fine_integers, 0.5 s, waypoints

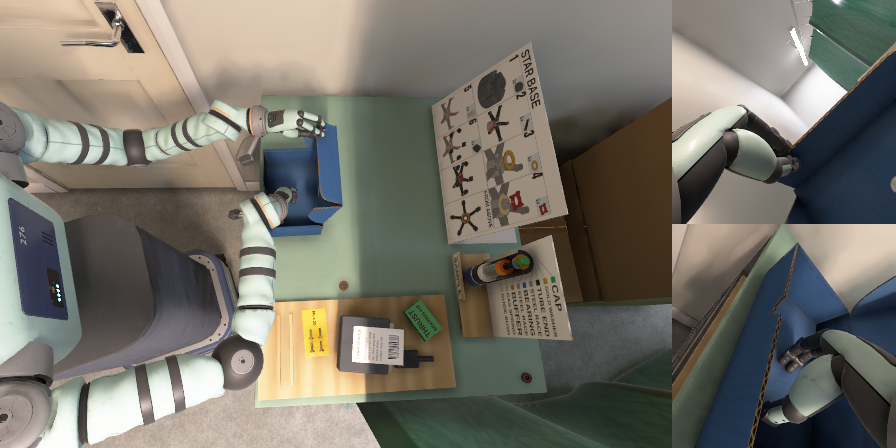R 522 57 19, 5 -17 -98, 62 78 -10, 50, tips 13 8 105, 18 71 105, 4 70 105. L 637 133 226, 80 -28 -54, -51 18 -84, 0, tips 12 -34 104, 17 -43 106, 3 -43 105. Base. Camera 493 -245 930, 15 24 -96, 94 -33 7
52207,5729,1897,9954,28664,-2171,5002,1273,811,10474,1798,7112,10518,357,7033,10534,63706,13330,22588,-13581,19183,-10525,0,1243,-3357,10371,1705,-4308,10576,340,-4327,10472,0,0,0

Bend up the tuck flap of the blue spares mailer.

52207,5643,981,9965,28703,-2584,5455,1287,789,10473,2046,7950,10539,361,7053,10537,64686,13244,17657,-12649,17841,-11870,0,1563,-5364,9462,1601,-2595,9764,426,-3622,10139,17,6,1
